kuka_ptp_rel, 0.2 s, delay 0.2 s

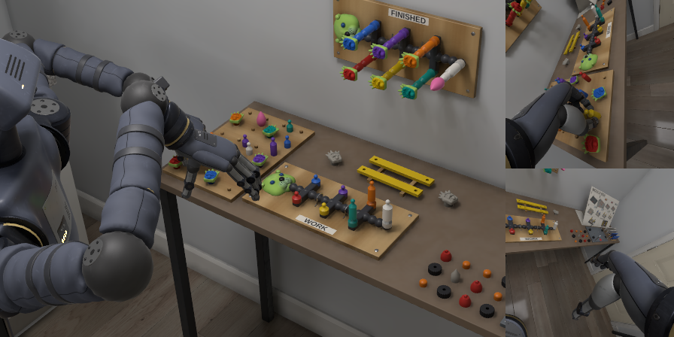R joints 125 36 -81 117 91 -97 81, 433 -88 324, 0 0 -100, 100 0 0, 96, tips 15 -12 123, 21 106 124, 4 106 125, -13 107 122, -28 104 102. L joints 77 112 -89 137 69 -44 26, 352 396 52, 0 0 -100, -99 14 0, 5, tips 15 -32 124, 16 -61 126, 6 -43 74, -9 -40 65, -21 -39 60. Torso joints 586. Base. Camera 485 -1261 1205, 1 81 -58, 100 -5 -7

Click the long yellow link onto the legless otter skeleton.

R: PTP_REL {A1 -0.08, A2 0.08, A3 -0.03, A4 0.10, A5 -0.07, A6 0.06, A7 0.02}
L: PTP_REL {A1 0.96, A2 -7.63, A3 4.24, A4 -1.47, A5 -0.52, A6 -6.04, A7 5.63}
L: GRIP(0.0)
L: SET_thumb({thumb_x 0.8, thumb_y -1.2, thumb_z -0.4})
L: SET_middle({middle_x 0.1, middle_y -0.2, middle_z -2.3})
L: SET_ring({ring_x 0.1, ring_y -0.1, ring_z -2.3})
L: SET_little({little_x 0.7, little_y -1.1, little_z -2.3})
